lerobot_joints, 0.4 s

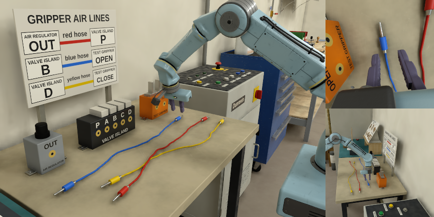R joints -13 51 -20 82 -18 56 74, 664 -53 60, 1 -31 -95, -100 -5 0, 30. Torso joints 531. Base. Camera 83 876 436, 53 -78 -33, -82 -57 1
{"j1.pos": -12.6, "j2.pos": 50.9, "j3.pos": -20.5, "j4.pos": 82.2, "j5.pos": -18.3, "j6.pos": 55.8, "j7.pos": 73.8, "grip.pos": 42, "t1.pos": 530.5, "forward.pos": 0.0, "left.pos": 0.0, "turn_left.pos": 0.0}

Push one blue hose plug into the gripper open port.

{"j1.pos": -12.0, "j2.pos": 51.7, "j3.pos": -20.3, "j4.pos": 82.2, "j5.pos": -17.7, "j6.pos": 54.4, "j7.pos": 74.1, "grip.pos": 42, "t1.pos": 530.5, "forward.pos": 0.0, "left.pos": -0.1, "turn_left.pos": 0.0}
